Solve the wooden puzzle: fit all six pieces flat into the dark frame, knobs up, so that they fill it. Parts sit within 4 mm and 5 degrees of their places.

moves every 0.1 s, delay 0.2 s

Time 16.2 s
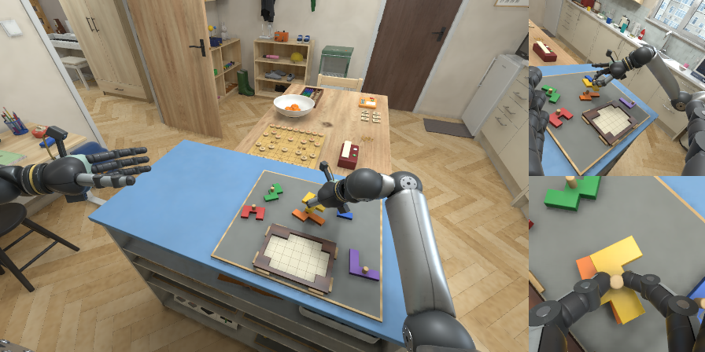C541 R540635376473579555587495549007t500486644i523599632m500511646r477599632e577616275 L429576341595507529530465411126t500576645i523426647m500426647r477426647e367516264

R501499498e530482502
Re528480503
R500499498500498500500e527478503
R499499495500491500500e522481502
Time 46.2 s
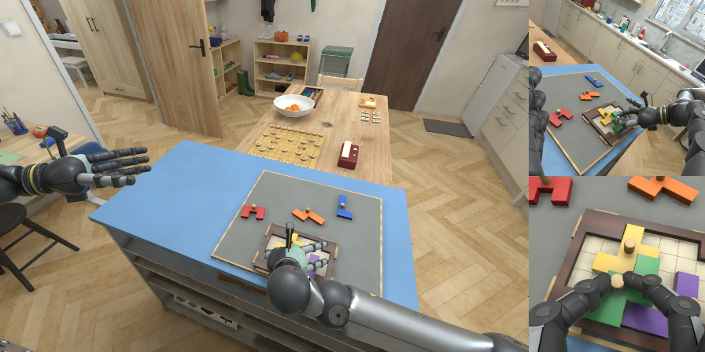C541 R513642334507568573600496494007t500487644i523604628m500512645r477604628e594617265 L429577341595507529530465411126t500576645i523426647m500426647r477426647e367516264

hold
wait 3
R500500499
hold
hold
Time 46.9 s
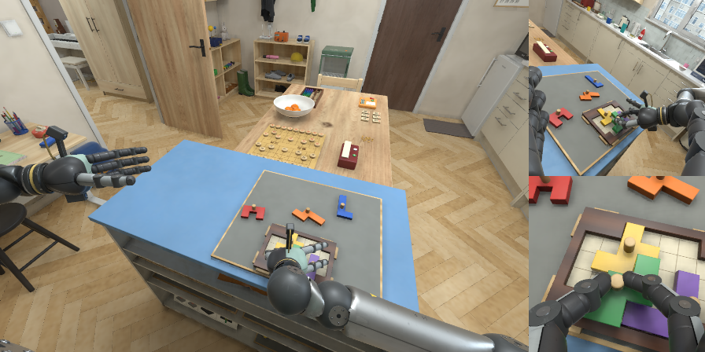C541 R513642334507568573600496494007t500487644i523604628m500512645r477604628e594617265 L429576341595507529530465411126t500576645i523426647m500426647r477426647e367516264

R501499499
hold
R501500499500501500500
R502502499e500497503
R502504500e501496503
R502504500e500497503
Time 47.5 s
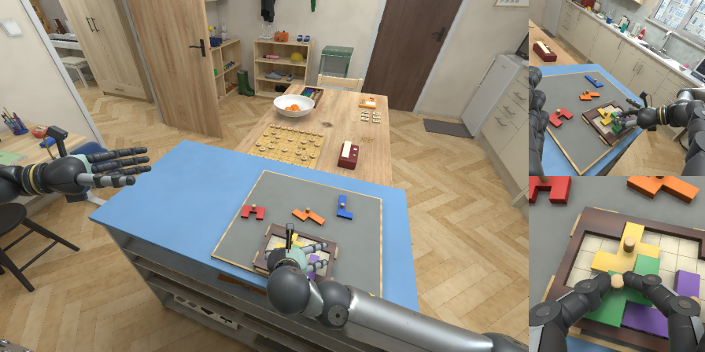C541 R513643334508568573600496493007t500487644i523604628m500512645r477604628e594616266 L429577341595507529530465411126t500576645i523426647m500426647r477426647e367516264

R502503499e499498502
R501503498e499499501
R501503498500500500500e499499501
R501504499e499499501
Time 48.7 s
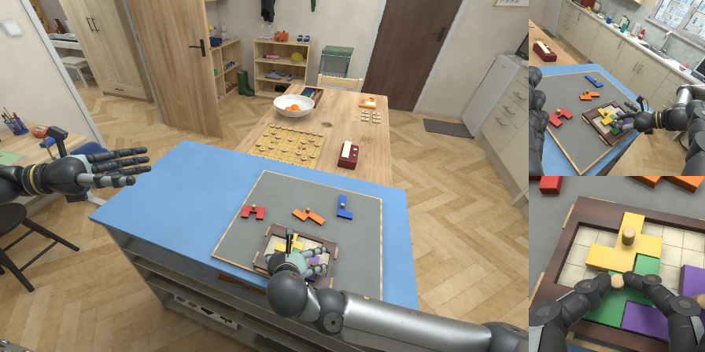C541 R514648334509568572600496492007t500487644i523604628m500512645r477604628e595614268 L429577341595507529530465411126t500576645i523426647m500426647r477426647e367516264

Rt500510496m500485494
Rt500501500m500499500
R500499499t500499500m500501500
hold
Rt500499499m500500499
R501499499t500499500
Rt500498500m500501500
Rt500498500m500501500
Rt500498500
Rt500499500
R501498499t500498500m500502500
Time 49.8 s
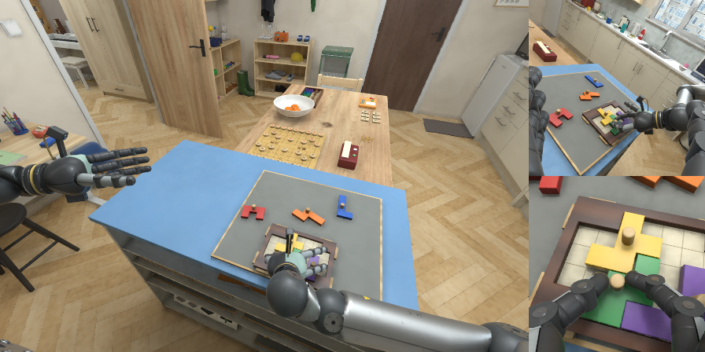C541 R514648334509568572600495492015t500483644i523604628m500515646r477604628e595614268 L429577341595507529530465411126t500576645i523426647m500426647r477426647e367516264

R501491499t500494501i500499501m500506501r500499501
R500483499t500490501m500510501
R499476502500499500500t500489501m500511501
R497474507500497500500m500508500
R490480519500494500500
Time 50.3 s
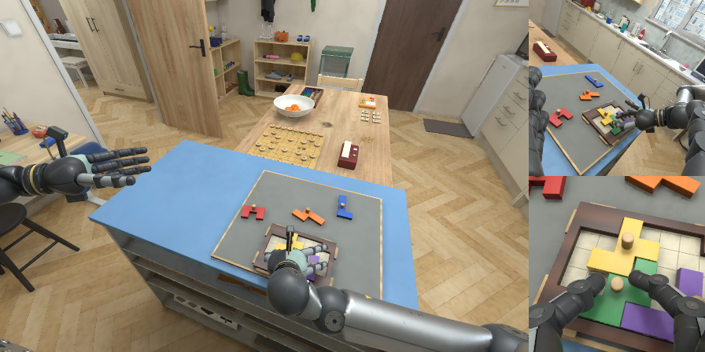C541 R514643334508568572600495493027t500477645i523603629m500522647r477603629e594615267 L429577341595507529530465411126t500576645i523426647m500426647r477426647e367516264

R483488531500491500500
R480494539501488501500
R480498541501486501500
R481499541501485500500
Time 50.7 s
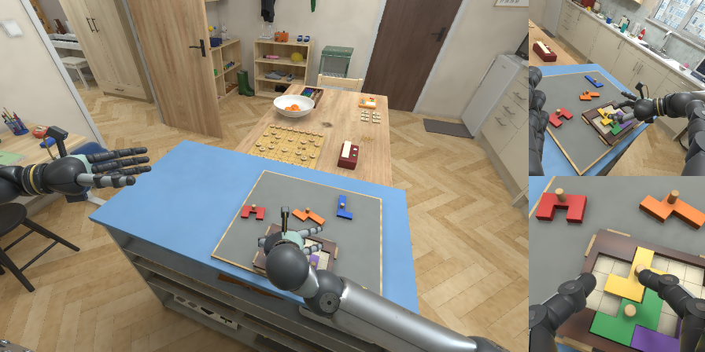C541 R508636345501569572600495504039t500471645i523603629m500528647r477603629e581625262 L429577341595507529530465411126t500576645i523426647m500426647r477426647e367516264

R481499541502484500500
R481500539502485501500e453504501
R482502536501487501500e461496509
R484504530501490501500
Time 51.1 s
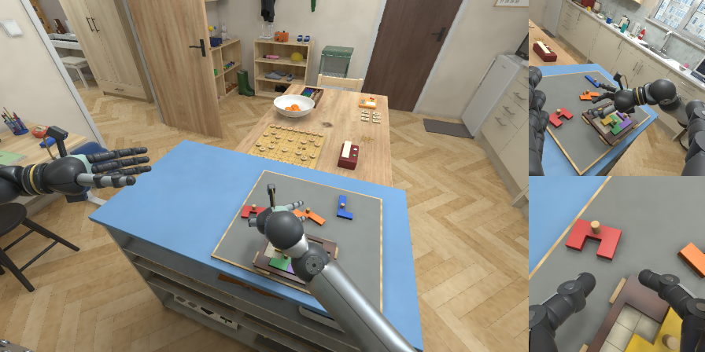C541 R499636363484569571596495526040t500471645i523603629m500528647r477603629e559632258 L429577341595507529530466411126t500576645i523426647m500426647r477426647e367516264

R486506525501493501500
R491505518501496500500
R493504513501497500500
R496503507
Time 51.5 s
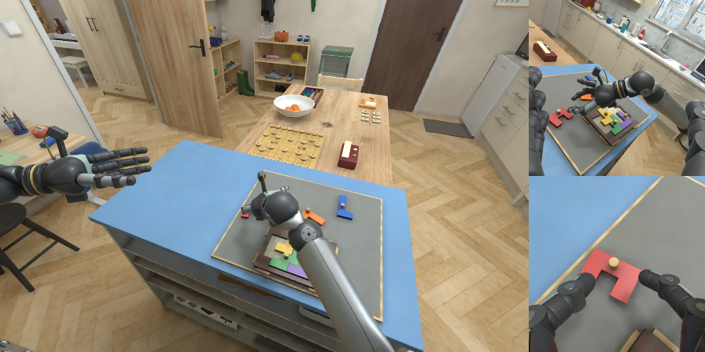C541 R493639375475568568592496538040t500471645i523603629m500528647r477603629e550629263 L430577341595507529530465411126t500576645i523426647m500426647r477426647e368516264

hold
R501499499
hold
hold
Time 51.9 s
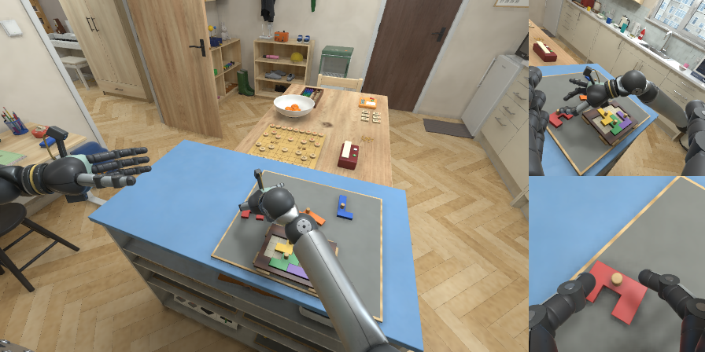C541 R491640379474568568592496540040t500471645i523603629m500528647r477603629e549628264 L430577341595507529530465411126t500576645i523426647m500426647r477426647e368516264

hold
R500504501t500504500m500497500
R499510503t500505500m500495500
R498513504t500505500
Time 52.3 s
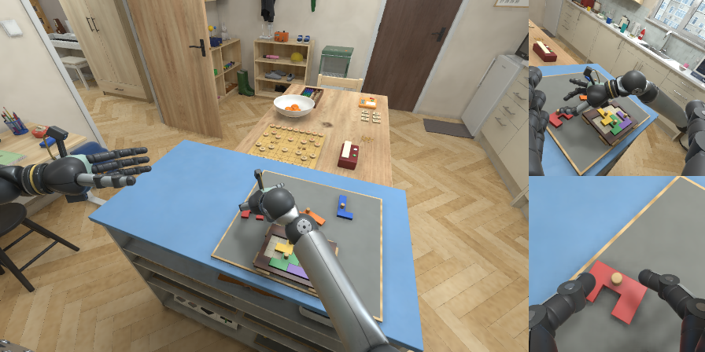C541 R491641379474568568592496540039t500471645i523603629m500528647r477603629e549628264 L430577341595507529530465411126t500576645i523426647m500426647r477426647e367516264

R498513503t500505500m500495500
R499512502t500505500m500495500
R500511501t500505500m500495500
R500507499t500505500m500495500
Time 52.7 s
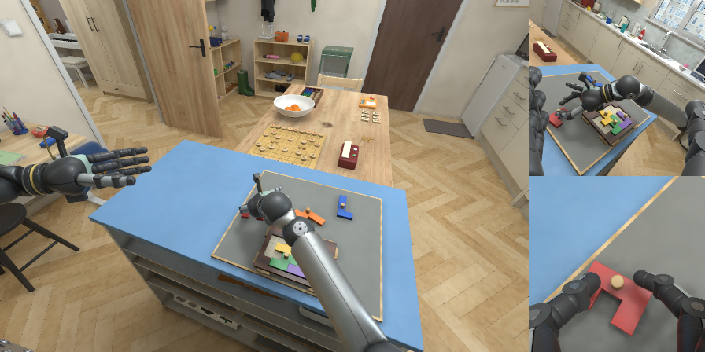C541 R490647381474568568592496540027t500477645i523603629m500522647r477603629e549627265 L430577341595507529530465411126t500576645i523426647m500426647r477426647e367516264

R501505498t500505500m500495500
Rt500505500m500495500
Rt500505500m500495500
Rt500505500m500495500
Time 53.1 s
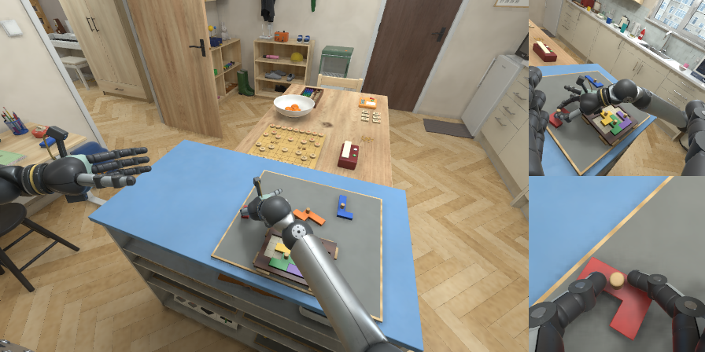C541 R490650381474568568592496540016t500482645i523603629m500516647r477603629e550628264 L430577341595507529530465411126t500576645i523426647m500426647r477426647e367516264

Rt500505500m500495500
Rt500504499m500494498
R500499499t500511495i500497502m500483492r500497502
Rt500518490i500494505m500472484r500494505
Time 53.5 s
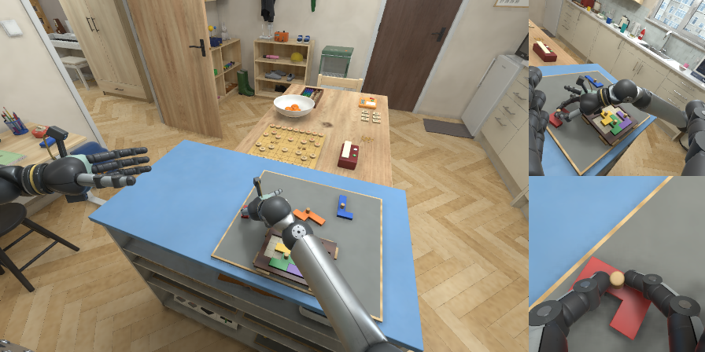C541 R490649381474568568592496540011t500485646i523603629m500514647r477603629e550628264 L430577341595507529530465411126t500576645i523426647m500426647r477426647e368516264

Rt500520489i500494505m500470482r500494505
Rt500520490i500494505m500469483r500494505
Ri500494505r500494505
Ri500493505r500493505
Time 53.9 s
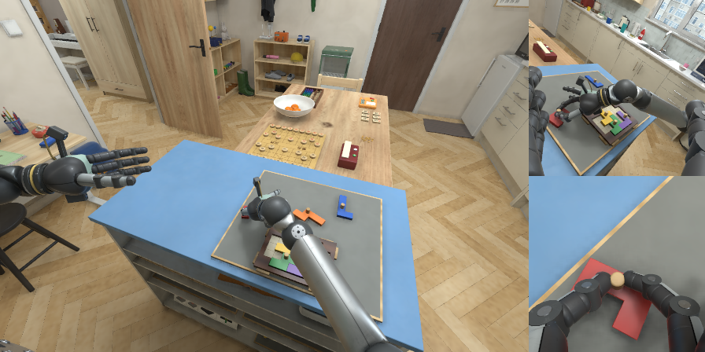C541 R490650381474568568592496540007t500487644i523597634m500512646r477597634e550628264 L430577341595507529530465411126t500576645i523426647m500426647r477426647e367516264

Ri500493505r500493505
Ri500504496r500504496
hold
Ri500508494r500508494
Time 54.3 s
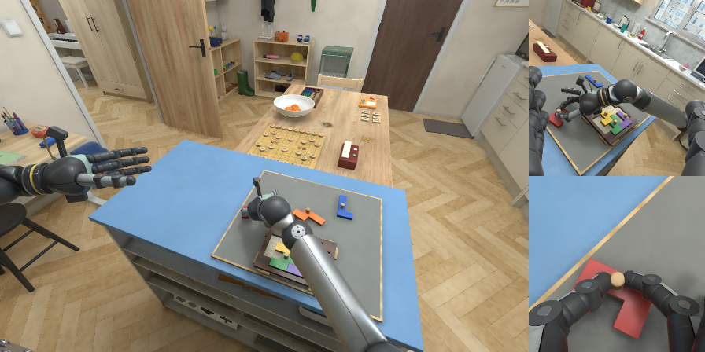C541 R490649381474568568592496540007t500487644i523590639m500512646r477590639e550628264 L430577341595507529530465411126t500576645i523426647m500426647r477426647e368516264

Ri500510492r500510492
hold
hold
hold
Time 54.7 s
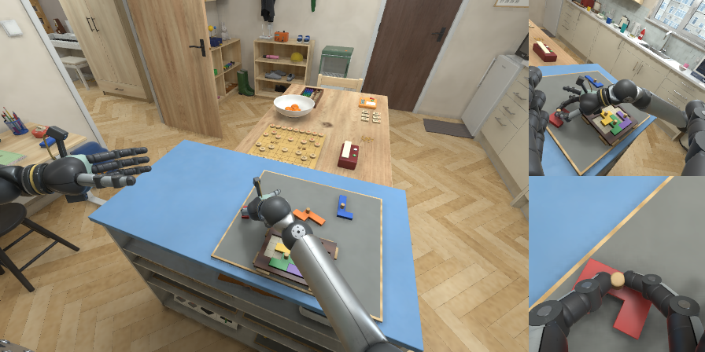C541 R490649381474568568592496540007t500487644i523601630m500512646r477601630e550628264 L430577341595507529530465411126t500576645i523426647m500426647r477426647e368516264

hold
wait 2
Re506496506
Re515493512
Re520490515
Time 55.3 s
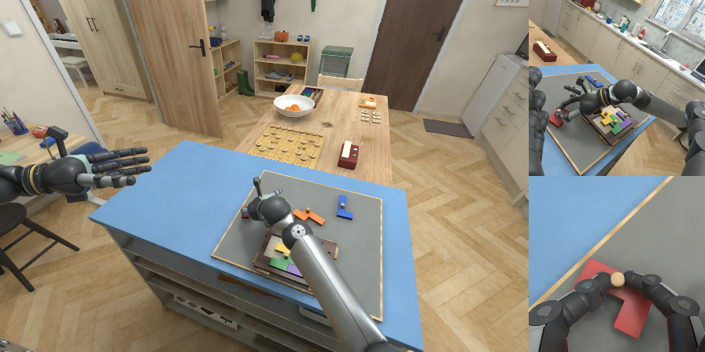C541 R490650381474568568592496540007t500487644i523603629m500512646r477603629e551627265 L430577341595507529530465411126t500576645i523426647m500426647r477426647e368516264

Re520488516
Re519486517
R501499499e519484518
R501498499e516483517
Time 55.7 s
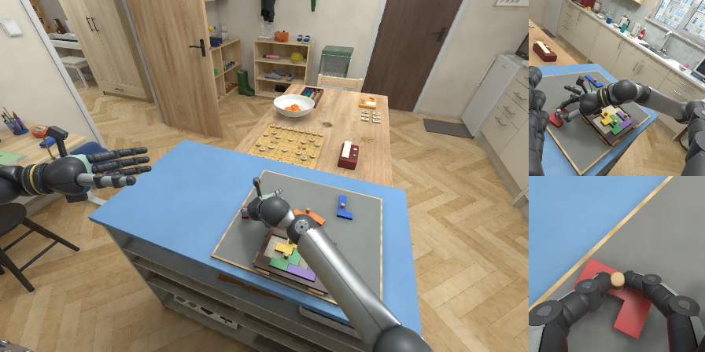C541 R490649381474568569592496539007t500487644i523603629m500512646r477603629e560622271 L430577341595507529530465411126t500576645i523426647m500426647r477426647e367516264

R502491499e509487512
R501483499e500493507
R501479498500497500500
R502478497500493500500
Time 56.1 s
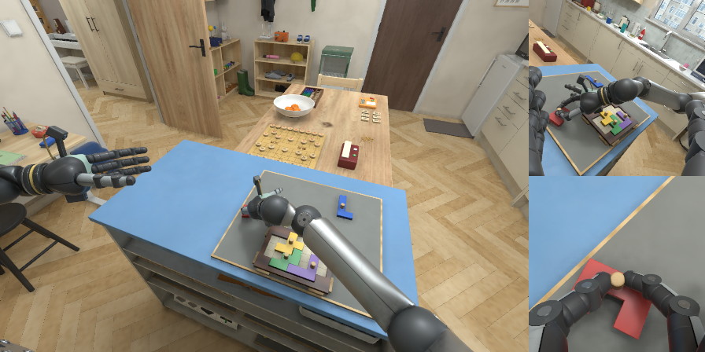C541 R490646381473568568592496540007t500487644i523603629m500512646r477603629e565617276 L429577341595507529530465411126t500576645i523426647m500426647r477426647e367516264

R505479493500489500500
R507481488500486500500
R509487484500483500500
R510491483500482500500e510497501
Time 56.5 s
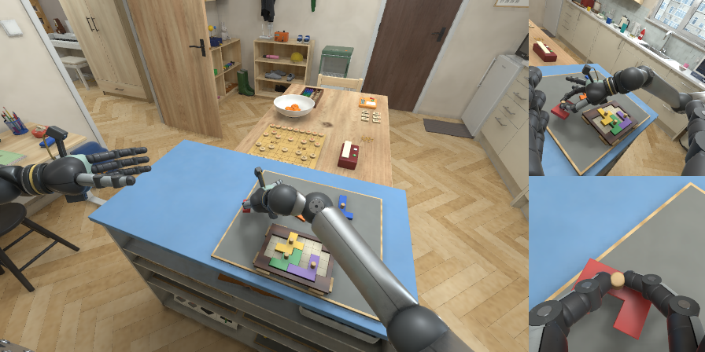C541 R492637378464568564585496553007t500487644i523603629m500512646r477603629e565618276 L430577341595507529530465411126t500576645i523426647m500426647r477426647e368516264

R509495483499482500500
R509497483499482500500
R508499484500482500500e516490506
R509499484500482500500e518488507
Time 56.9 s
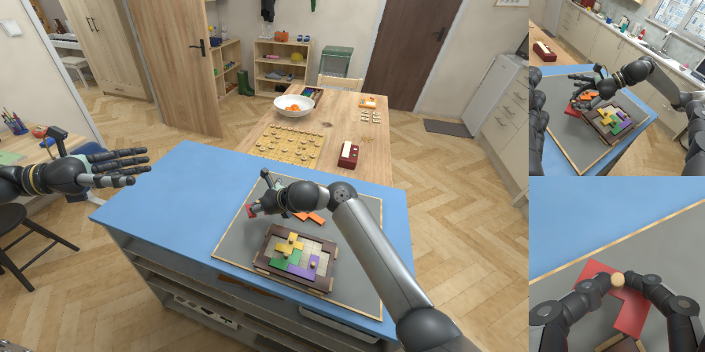C541 R495635371448568552568496573007t500487644i523603629m500512646r477603629e570617276 L429577341595507529530465411126t500576645i523426647m500426647r477426647e367516264

R509499484499482500500
R508499484499481500500e513486509
R508499485500481500500e517482510
R508500485500482500500e518480510
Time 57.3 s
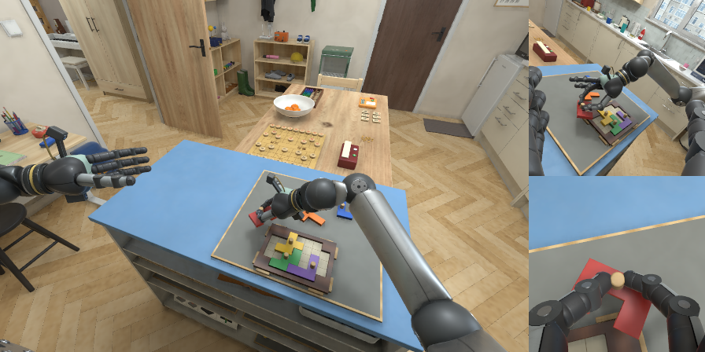C541 R497635364437568536546495589007t500487644i523603629m500512646r477603628e577612279 L429576341595507529530465411126t500576645i523426647m500426647r477426647e367516264

R508499484499482501500e516479510
R508499483499482501500e514478511
R508499483500482500500e512478510
R509499482500482500500e510477510
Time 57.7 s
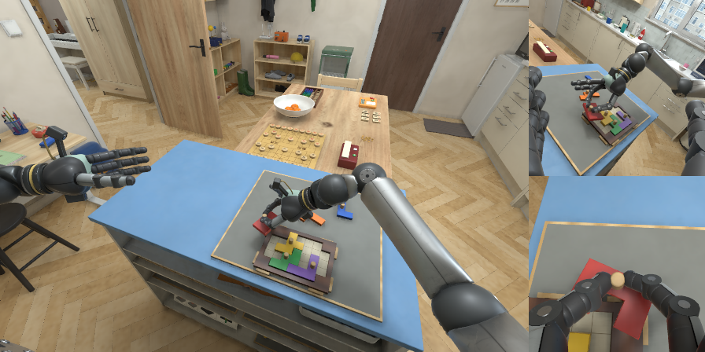C541 R500635357429568518520496598007t500487644i523603628m500512646r477603628e584604282 L429576341595507529530465411126t500576645i523426647m500426647r477426647e367516264

R509500480500483500500e509479508
R510502480500484500500e508481507
R508505483499488500500e506486505
R506508487499493500500e507490502
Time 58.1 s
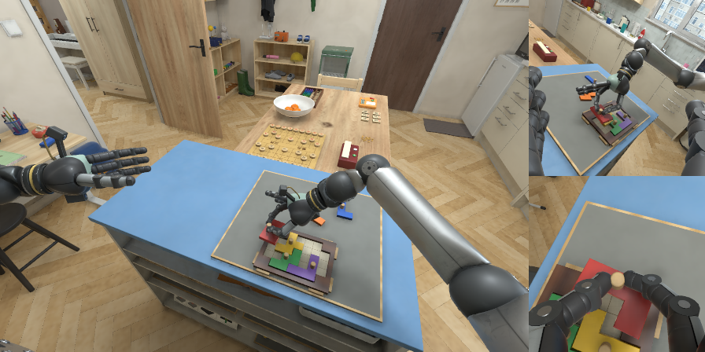C541 R504636349427568500495495600007t500487644i523603628m500512646r477603628e589596285 L429577341595507529530465411126t500576645i523426647m500426647r477426647e367516264

R503507492500497500500e506493501
R501504496e503495501
R501502498e501495502
R501501499e501495502
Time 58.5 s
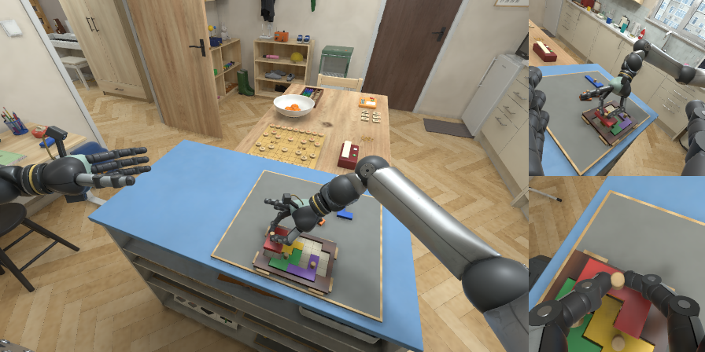C541 R505639346427568494488496599007t500487644i523603628m500512646r477603628e592592285 L429577341595507529530465411126t500576645i523426647m500426647r477426647e367516264

hold
hold
hold
R500504498501501500500
R500509498502502500500e504503497
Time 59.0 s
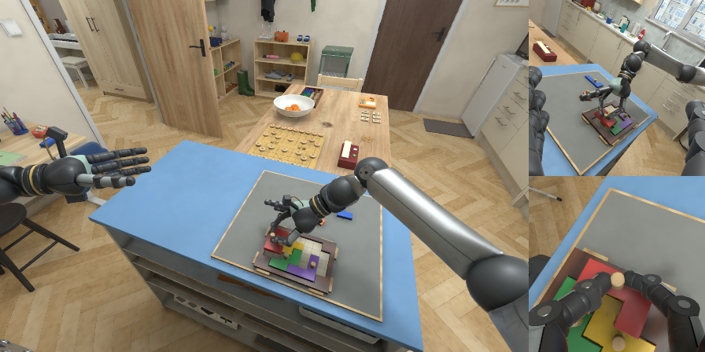C541 R505639346427568494488496599007t500487644i523603628m500512646r477603628e593591286 L429577341595507529530465411126t500576645i523426647m500426647r477426647e367516264

R500509498e505499498
R501506499e502498500
R501504499
R500502498
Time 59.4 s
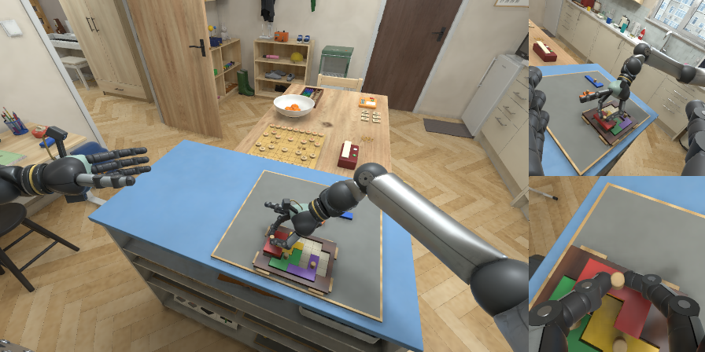C541 R505643346427568497490494599007t500487644i523603628m500512646r477603628e594592284 L429577341595507529530465411126t500576645i523426647m500426647r477426647e367516264

R500500498
hold
hold
hold
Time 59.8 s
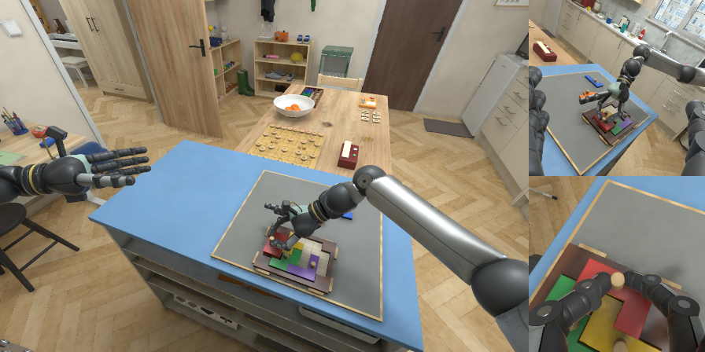C541 R505644346427568497490494599007t500487644i523603628m500512646r477603628e594592284 L429576341595507529530465411126t500576645i523426647m500426647r477426647e367516264

R501500499
R501502499
R501503499
R501504499
R501504499
R500504498
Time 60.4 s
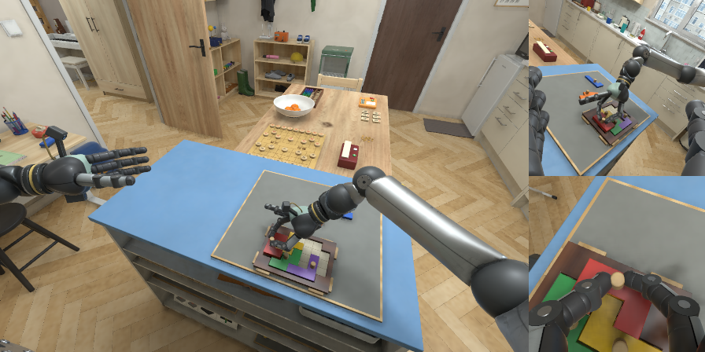C541 R505645346427568497490494599007t500487644i523603628m500512646r477603628e594593284 L429576341595507529530465411126t500576645i523426647m500426647r477426647e367516264

R500503499
R501503499
R501501499
hold
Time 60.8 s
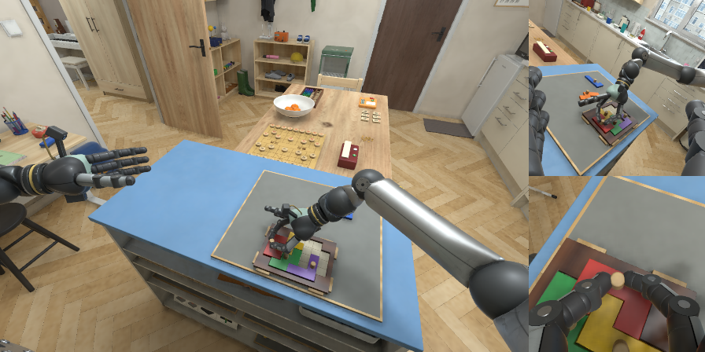C541 R505647346427568497490494599007t500487644i523603628m500512646r477603628e594593284 L429576341595507529530465411126t500576645i523426647m500426647r477426647e367516264

hold
Rt500515493m500476488
Rt500505498m500491497
Rt500499500m500500501
Rm500501500
R500499498t500499500
R500498498m500500499
Rt500497500m500502499
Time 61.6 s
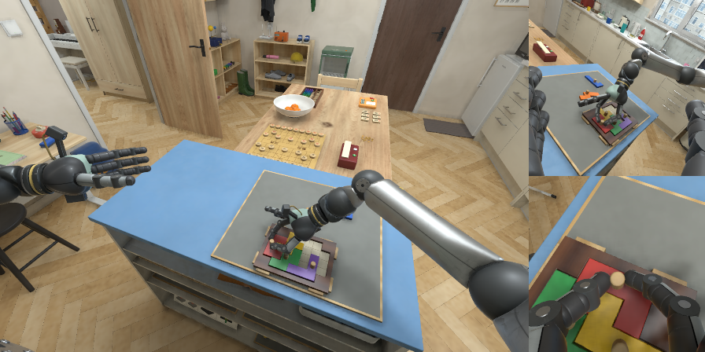C541 R505647346427568497490494599011t500485644i523603628m500514647r477603628e594593284 L429576341595507529530465411126t500576645i523426647m500426647r477426647e367516264

Rt500496499m500503499
hold
Rt500498500m500502500
R501498499t500497501m500502501
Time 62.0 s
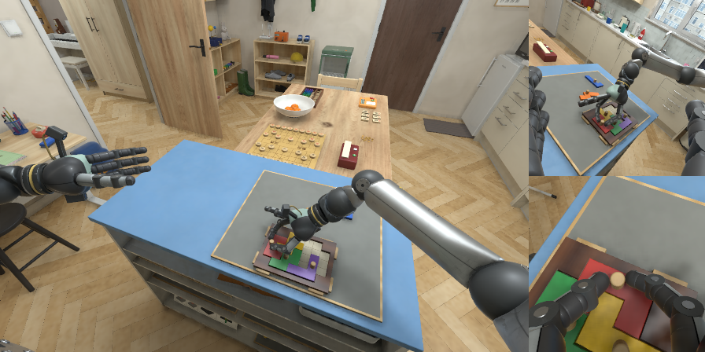C541 R505647345427568497490494599016t500483644i523603628m500516646r477603628e594593284 L429577341595507529530465411126t500576645i523426647m500426647r477426647e367516264

R501490499t500494501m500505501
R501481500t500491501i500499500m500509501r500499500
R505476503500502500500t500491500m500509500
R512476508500506500500t500493500e512485500
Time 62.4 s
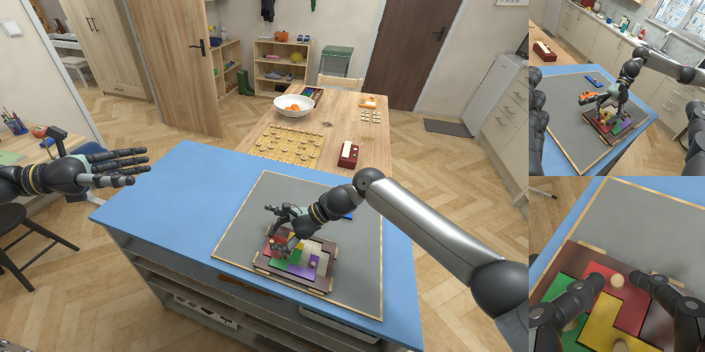C541 R505643346427568497490494599026t500477645i523603629m500521647r477603629e594592284 L429577341595507529530465411126t500576645i523426647m500426647r477426647e367516264

R520483515500511500500i500501500r500501500e517486496
R528491521500515500500i500499501r500499501e518493491
R529497522500518501500i500500501r500500501
R527498521500519501500
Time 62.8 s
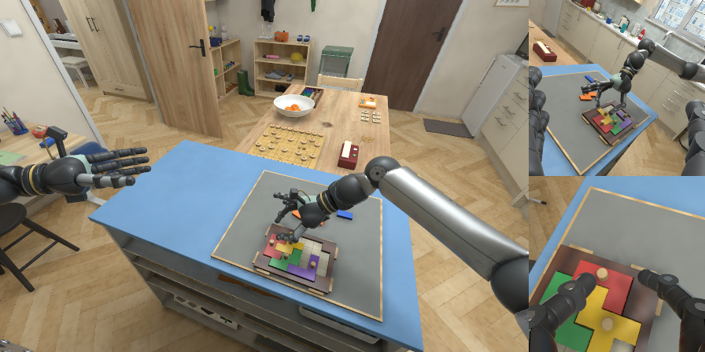C541 R513636352427568508505494600039t500471645i523603629m500527647r477603629e601588282 L429577341595507529530466411126t500576645i523426647m500426647r477426647e367516264

R526500520500519500500
R525500520500519500500
R525500520500519500500
R527501521500519500500
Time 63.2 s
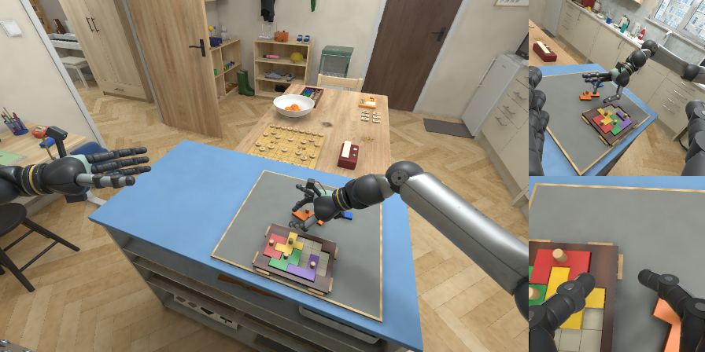C541 R524636363432568527533495594040t500471645i523603629m500528647r477603629e607590277 L429577341595507529530465411126t500576645i523426647m500426647r477426647e367516264

R527503521500517500500
R525507520500514500500
R519507516500510500500
R513507511500506500500
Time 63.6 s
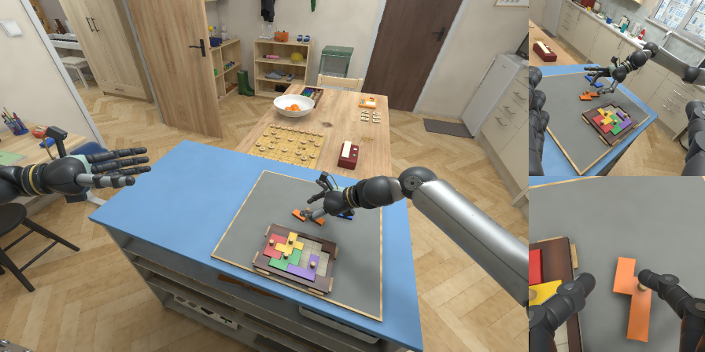C541 R536638373441568543555496583040t500471645i523603629m500528647r477603629e609592274 L429577341595507529530466411126t500576645i523426647m500426647r477426647e367516264

R508505505
hold
hold
hold
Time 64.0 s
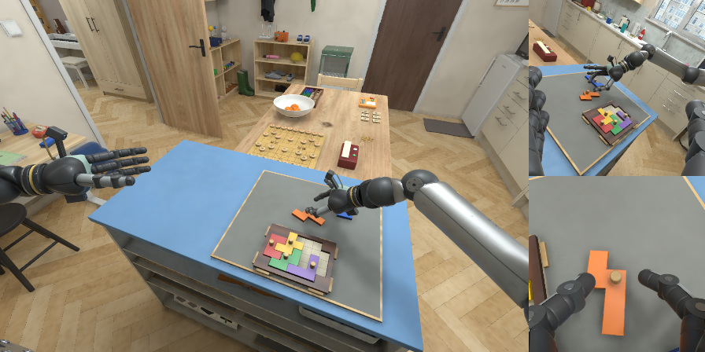C541 R540640376443568546560496580040t500471645i523603629m500528647r477603629e608593274 L429577341595507529530465411126t500576645i523426647m500426647r477426647e367516264

hold
R498504501t500502500m500498500
R496508502t500505500m500495500
R495511502m500495500
R496512502t500505500m500495500
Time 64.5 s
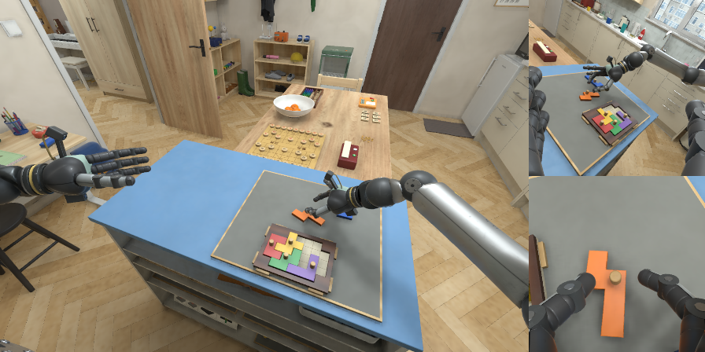C541 R539642377443568546560496580037t500472645i523603629m500526647r477603629e607594275 L429577341595507529530465411126t500576645i523426647m500426647r477426647e367516264

R497512501t500505500m500495500
R499509500t500505500m500495500
R500506499t500505500m500495500
R500503499t500505500m500495500
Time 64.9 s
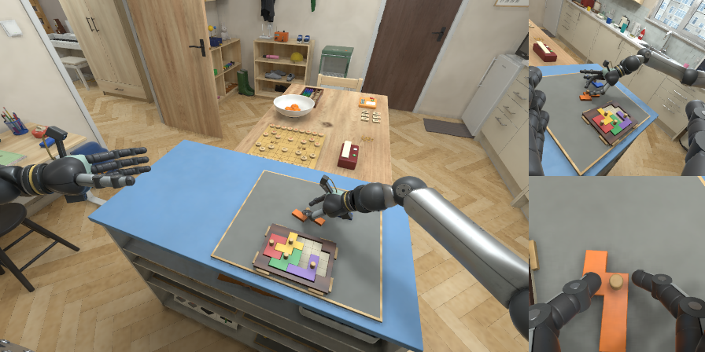C541 R537647378443568546560496580025t500478645i523603629m500520647r477603629e605596275 L429577341595507529530465411126t500576645i523426647m500426647r477426647e367516264

R500501499t500505500m500495500
Rt500505500m500495500
Rt500505500m500494500
Rt500505500m500494500
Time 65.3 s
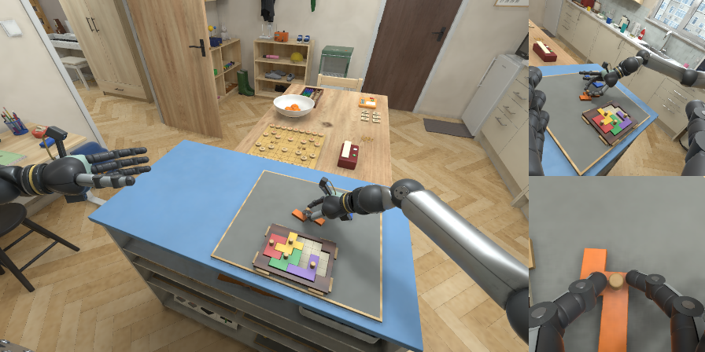C541 R537649378443568546560496580014t500483645i523603629m500514647r477603629e604596275 L429577341595507529530465411126t500576645i523426647m500426647r477426647e367516264

Rt500501500m500498499
Rt500507497i500498501m500487494r500498501
Rt500515493i500495504m500476487r500495504
Rt500520490i500494505m500470482r500494505
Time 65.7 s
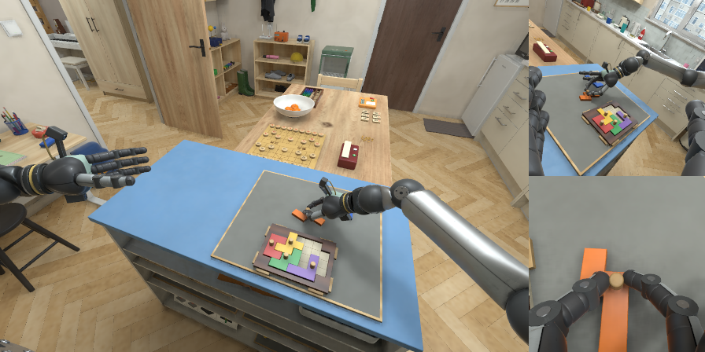C541 R537648378443568546560496580010t500485645i523602630m500512647r477602630e604596275 L429577341595507529530465411126t500576645i523426647m500426647r477426647e367516264

Ri500494505m500471483r500494505
Rt500520490i500494505m500470483r500494505
R501498498i500493505r500493505
R501490498i500493504r500493504
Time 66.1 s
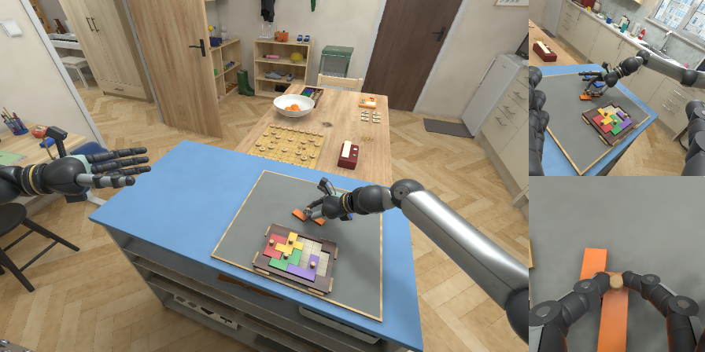C541 R537649378443568546560496580007t500486644i523595635m500511646r477595635e604596275 L429577341595507529530465411126t500576645i523426647m500426647r477426647e367516264

R501482499i500493504r500493504
R501476498500503500500i500493504r500493504
R501476495500507500500i500493504r500493504
R501479487500512500500i500493504r500493504
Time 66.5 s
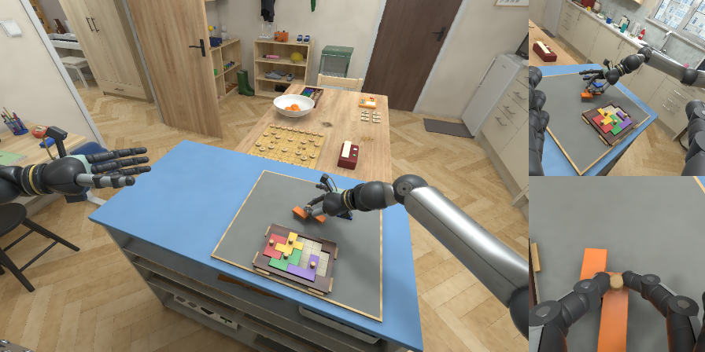C541 R537642377444568547561496579007t500486644i523587640m500511646r477587640e606595275 L429577341595507529530465411126t500576645i523426647m500426647r477426647e367516264

R502483480500516500500i500494503r500494503
R503488477501518500500
R503492477501517500500
R502496477500518500500i500498501r500498501
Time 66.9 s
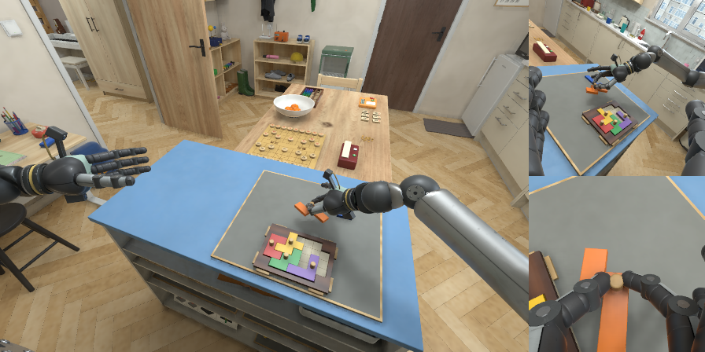C541 R538635371456568558577495564007t500486644i523580644m500511646r477580644e611598268 L429577341595507529530466411126t500576645i523426647m500426647r477426647e367516264

R502498479500518500500e499516487
R501499479500517500500e485532486
R500498479501518500500e465551482
R501499479501519500500e448560479
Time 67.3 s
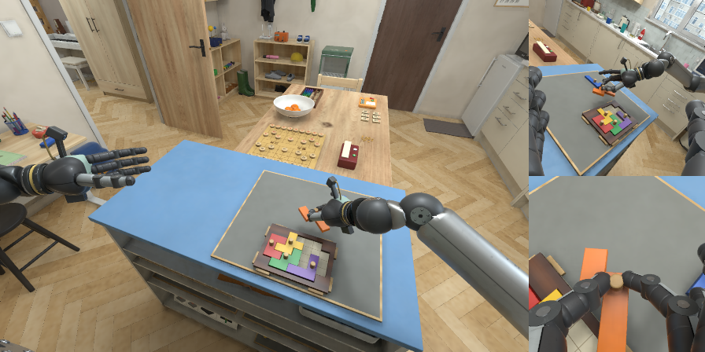C541 R539634362473568568591496541007t500486644i523578645m500511646r477578645e610606261 L429577341595507529530465411126t500576645i523426647m500426647r477426647e367516264

R502500479500519500500e442555478
R503500479500519500500e446542479
R503499479500518499500e458528481
R503499477500518499500e472518483
